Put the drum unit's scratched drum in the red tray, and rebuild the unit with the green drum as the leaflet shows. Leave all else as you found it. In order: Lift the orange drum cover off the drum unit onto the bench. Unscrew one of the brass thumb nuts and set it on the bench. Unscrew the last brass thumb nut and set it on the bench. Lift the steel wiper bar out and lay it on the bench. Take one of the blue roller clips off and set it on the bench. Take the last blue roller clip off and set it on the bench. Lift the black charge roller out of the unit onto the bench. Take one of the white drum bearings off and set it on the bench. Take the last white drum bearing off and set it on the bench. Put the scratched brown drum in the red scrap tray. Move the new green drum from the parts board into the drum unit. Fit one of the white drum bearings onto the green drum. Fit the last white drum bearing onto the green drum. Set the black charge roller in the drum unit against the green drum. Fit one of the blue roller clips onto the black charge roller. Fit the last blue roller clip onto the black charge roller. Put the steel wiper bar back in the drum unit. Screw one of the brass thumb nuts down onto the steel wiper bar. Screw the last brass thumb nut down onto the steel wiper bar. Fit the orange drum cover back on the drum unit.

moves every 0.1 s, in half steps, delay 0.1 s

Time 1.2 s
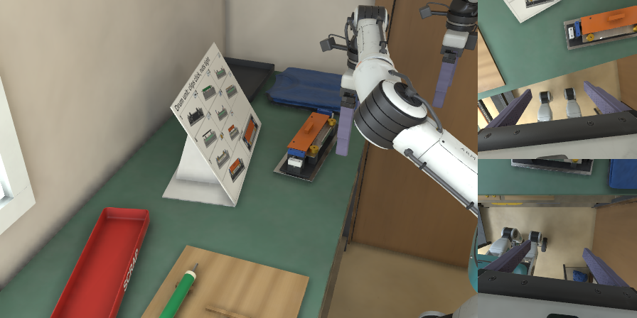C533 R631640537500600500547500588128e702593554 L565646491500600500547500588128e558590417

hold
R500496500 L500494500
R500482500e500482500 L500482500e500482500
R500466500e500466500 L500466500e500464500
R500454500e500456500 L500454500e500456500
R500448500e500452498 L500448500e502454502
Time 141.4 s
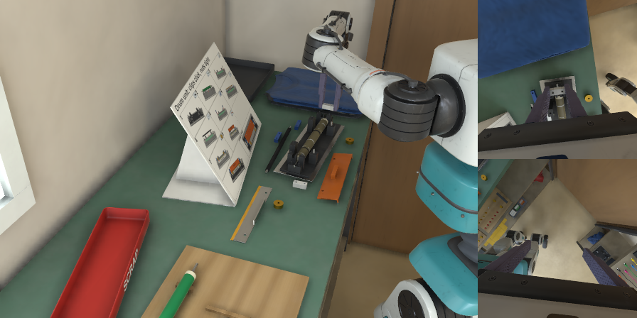C533 R697619546500600500596500527128e758571506 L571679593500600500590500457035e549605521

L518482501500498500500
L549482503500496500500
L577490503500492500500
L585512504500490502500
L577536505500490500500
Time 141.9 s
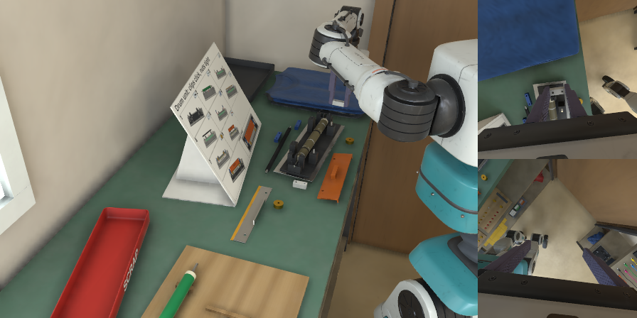C533 R697619546500600500596500527128e758571506 L581676594500600500592500460035e555603523

L551562505500492498500
L523578503502494500500
L506568501502496500500e512530500
L502546500
L500528500
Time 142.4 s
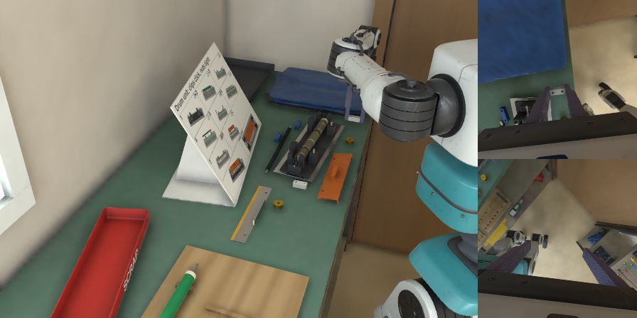C533 R697619546500600500596500527128e758571506 L593691594500600500594500467035e565612525

L500520500
L498510500
hold
hold
L500500500500500500515
hold
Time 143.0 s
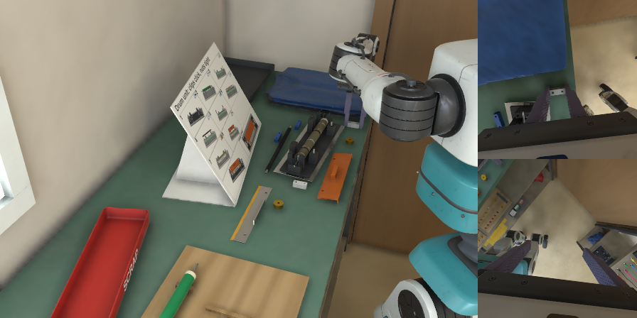C533 R698619546500600500596500527128e758571506 L593696594500600501594500467035e566614525

hold
hold
hold
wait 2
L500486500
L500470500
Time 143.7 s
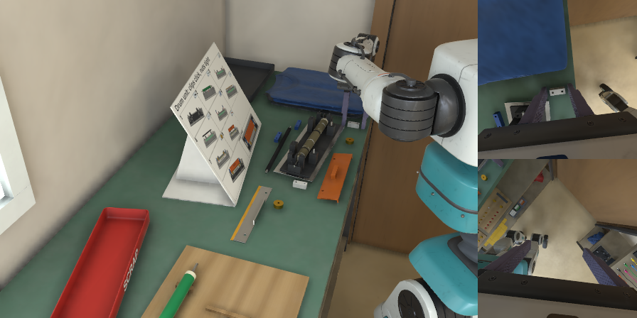C533 R697619546500600500596500527128e758571506 L593696594500600501594500467050e566614525

L498442498
L493424495
L477424479498502500500
L460438461498504500490e424454478
L442462444500506500500e400460466
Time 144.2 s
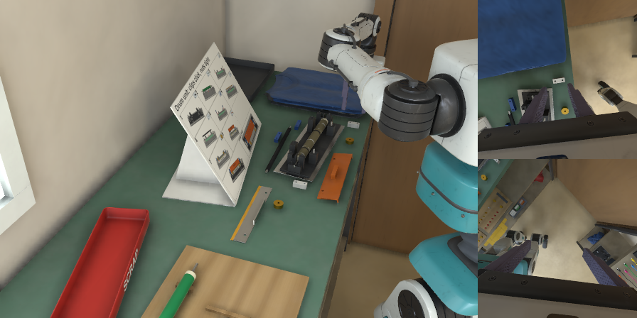C533 R698619546500600500596500527128e758571506 L590679591500600501594501466050e559606524

L427486429498506500500
L421500424498506498500
L421500426498506498500
L423502426496506501500
L425502426496506501500e429492437
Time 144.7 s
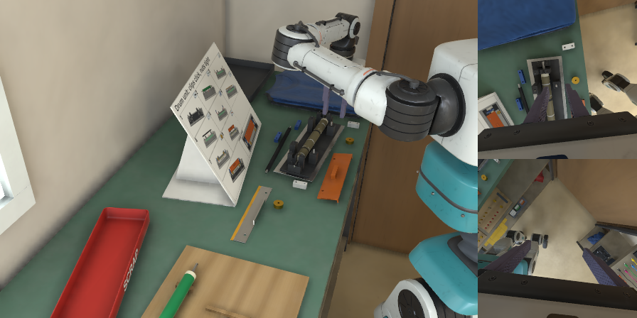C533 R697619546500600500596500527128e758571506 L572675575500600502592501461040e531600511

L432506435e439490438
L444510447498502500500
L465514467498502500500
L484516486
L495512497
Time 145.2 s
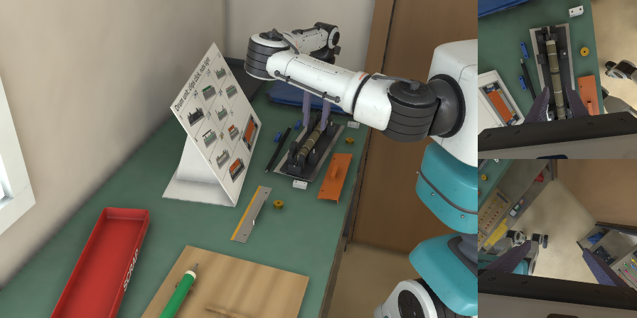C533 R697619546500600500596500527128e758571506 L556677559500600501591500458040e516599497

hold
hold
L502500498
hold
L500502500
L500514500
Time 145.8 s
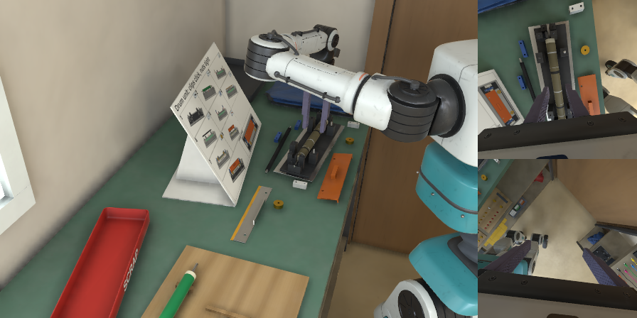C533 R697619546500600500596500527128e758571506 L556678559500600500591500458040e516599496

L500530500
L500544498
L500548500500502500500
L500536500
L500520500500500500500
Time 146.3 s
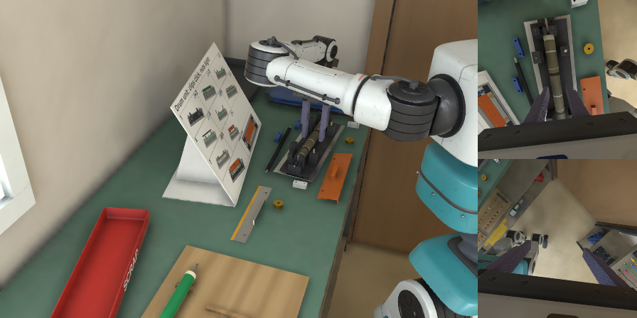C533 R697619546500600500596500527128e758571506 L556687559500600500590500457040e516604497

L500508500
hold
hold
L498500500500500500460
hold
L500500500
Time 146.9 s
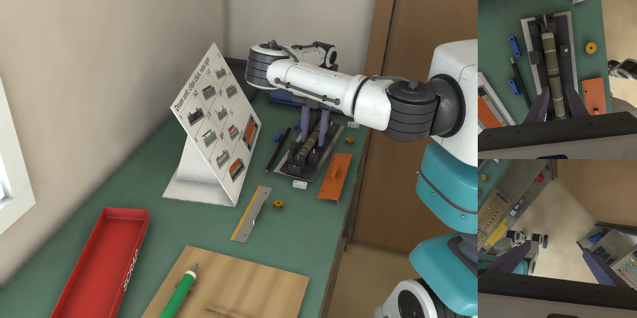C533 R697619546500600500596500527128e758571506 L556690559500600500590500457040e516605497

hold
hold
hold
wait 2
L500490500
L500480500
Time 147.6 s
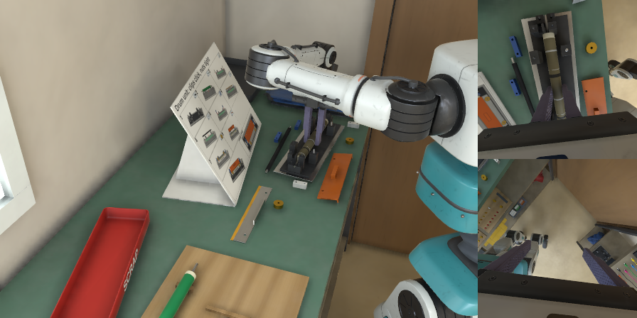C533 R697619546500600500596500527128e758571506 L555690559500600500590500457022e516605497

L502470500
L502466500
L500460500
L499456496e497476494
L490460483e487474480
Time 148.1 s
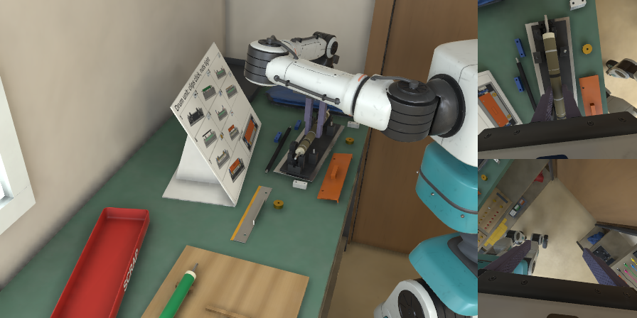C533 R697619546500600500596500527128e758571506 L556683559500600500590500457022e516602497

L477472465500498500500
L461484439
L450492420498496500500
L445496409
L442498407498496500500
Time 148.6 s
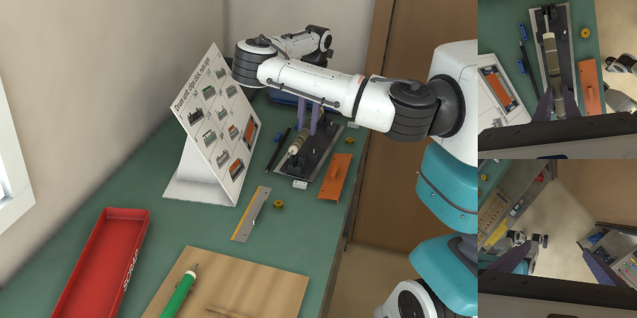C533 R697619546500600500596500527128e758571506 L548675547500600500591500459022e508598484

L440500407500494500500
L442500407498494500500
L442500407498494500500
L442500407498494500500
L444500405498494500500
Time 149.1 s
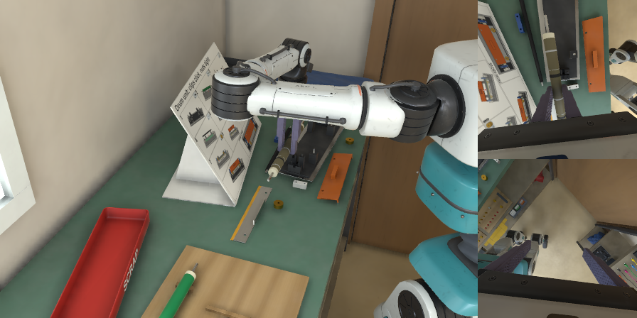C533 R697619546500600500596500527128e758571506 L532675522500600501593500463022e499602454

L446500405498494500500
L446500407498494500500
L446500405498494500500
L448500404498494500500e543524391
L448500404498494500500e550528398
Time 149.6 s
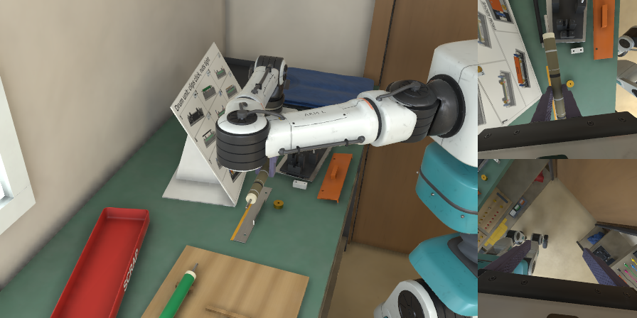C533 R697619546500600500596500527128e758571506 L516675496500600500595500468022e504607422

L450500404500494500500
L450500402498492500500
L450500402498492500500
L448500404498494502500
L446500407498494502500e557514447
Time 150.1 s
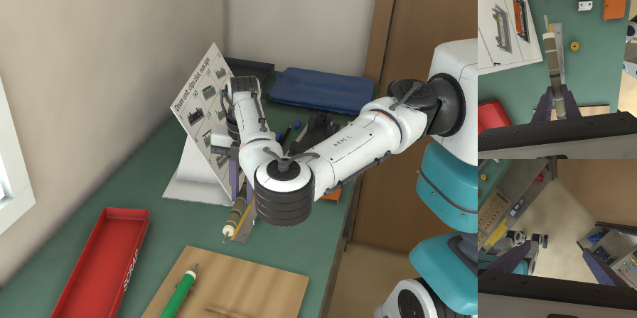C533 R697619546500600500596500527128e758571506 L502675469501600500597499475022e519612396

L442500407498492500500
L433500414500492500500
L424500422498494502500e516498488
L416498433498494502500e500502500
L408498446500494502500
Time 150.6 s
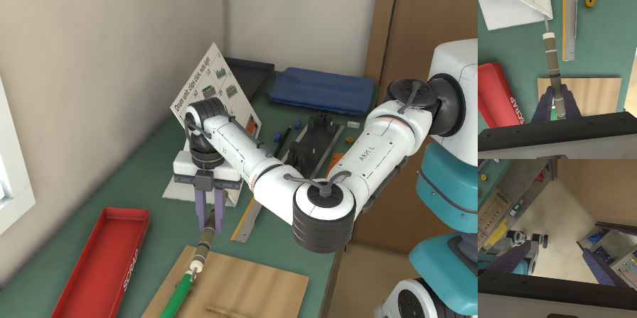C533 R698619546500600500596500527128e758571506 L485675446500600500598500481022e531614386

L399500460500494502500
L395500470498494502500
L391498485498494502500e441488553
L389498498498496502500e437490566
L388500506498496502500e433488580
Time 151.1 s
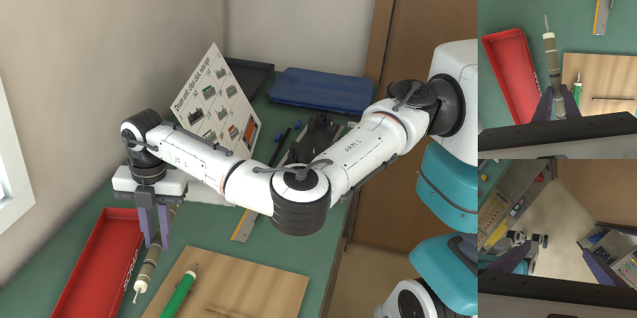C533 R697619546500600500596500527128e758571506 L458675435501600501599499486022e521612395

L390504509499496504500
L404516509499496504500
L422528507
L446532506499498504500
L471530506
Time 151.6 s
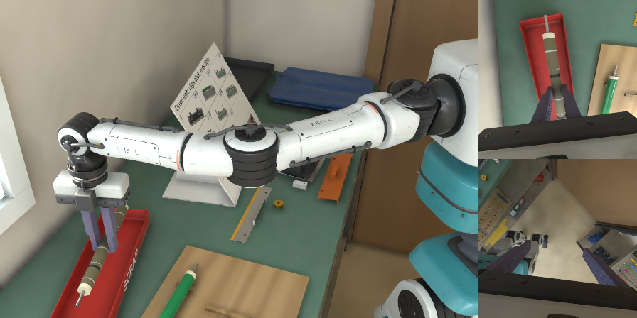C533 R697619546500600500596500527128e758571506 L432679436502600501599499489022e505608419

L488520504
hold
L498500502
hold
hold
hold
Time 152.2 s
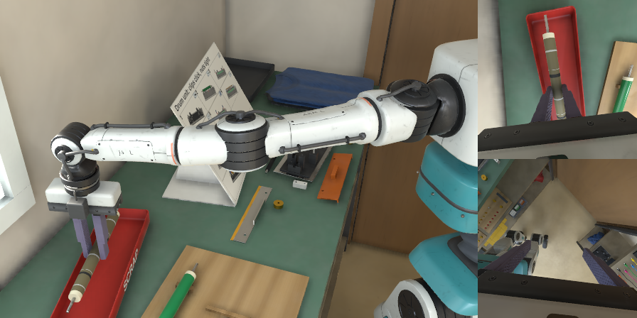C533 R697619546500600500596500527128e758571506 L429683436500600500599500490022e503607425

L510502499500498500500
L518508497500496500500
L516524496
L510540499
L504542499
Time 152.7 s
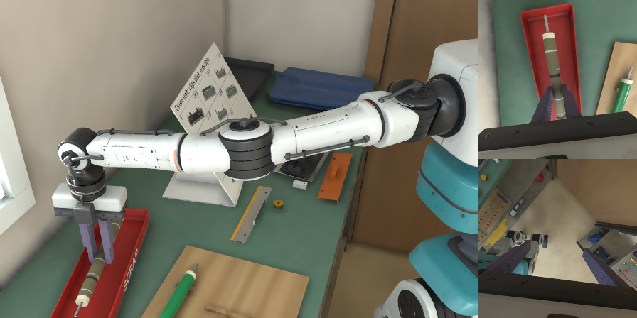C533 R698619546500600500596500527128e758571506 L431687436500600500600500492022e504608420

L500532502
L500522500
L500516498
hold
L500502500
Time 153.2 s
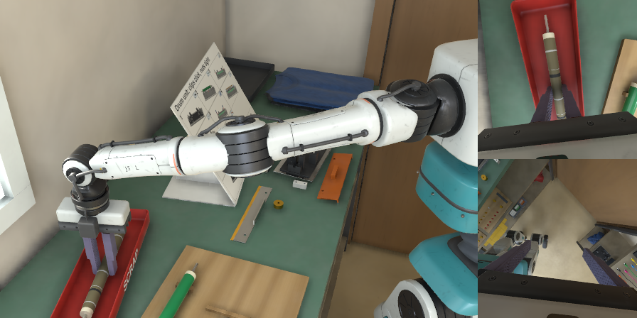C533 R697619546500600500596500527128e758571506 L432694436500600500600500492022e503608422

hold
L500502500
L500502500500500500517
hold
L500500500
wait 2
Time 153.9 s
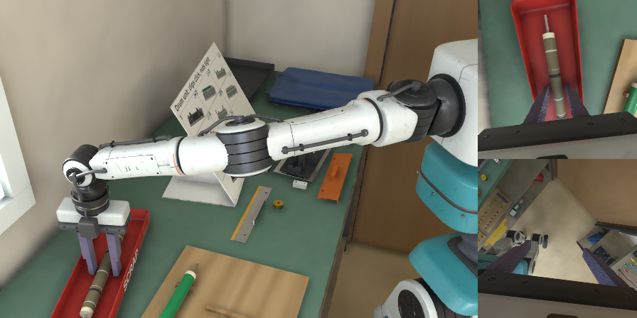C533 R697619546500600500596500527128e758571506 L432694436500600500600500492039e503608422

hold
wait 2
L500488500
L500470500
L504446499
L509430493500502498500
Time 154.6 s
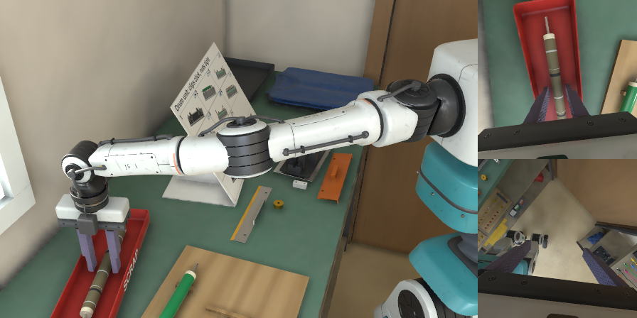C533 R697619546500600500596500527128e758571506 L432691436500600500600500492039e504608421

L525434476500508498500
L544448457500510500500e540514426
L562470439500512500500
L573488431500514500500
L579498428500516498500
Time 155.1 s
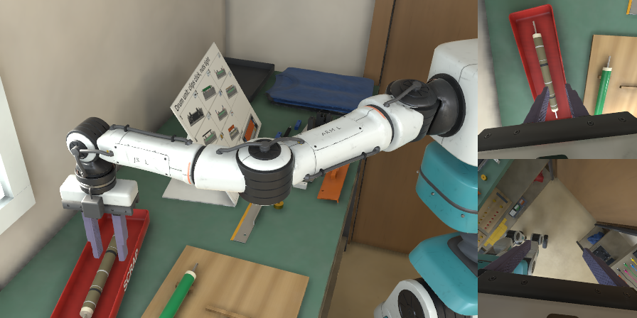C533 R697619546500600500596500527128e758571506 L440676427499600500599501485039e512610405

L579502428500516498500
L579504428500514498500
L575508431502514498500
L563520443502512498500e565516459
L546534457500508498500
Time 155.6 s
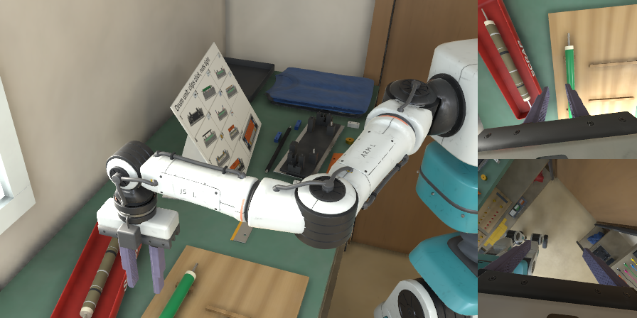C533 R698619546500600500596500527128e758571506 L461677408499600500596501471039e533612385

L525534478500504498500
L509526493
L502512500
hold
L500500500
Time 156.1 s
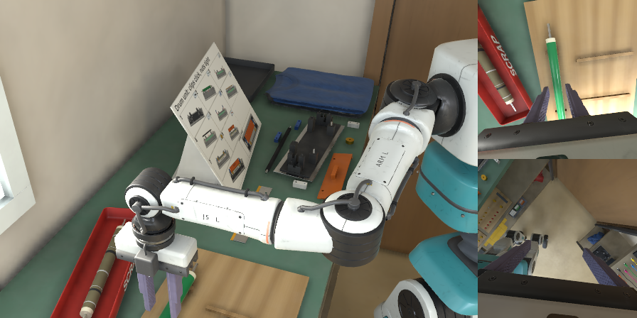C533 R697619546500600500596500527128e758571506 L467684402500600500595500467039e540615381

hold
L500502500
L500514500
L498526498
L498536498
L500538500
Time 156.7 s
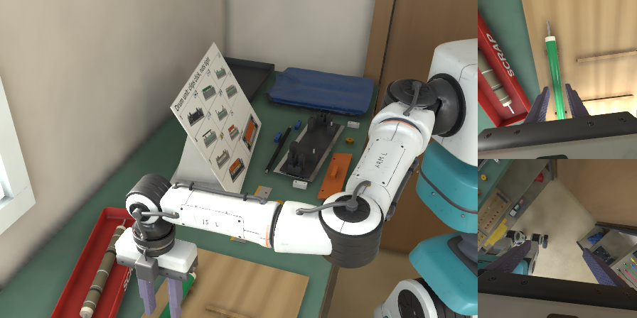C533 R698619546500600500596500527128e758571506 L467687402500600500595500468039e539616381

L500528500
L500518500
hold
hold
L500500500
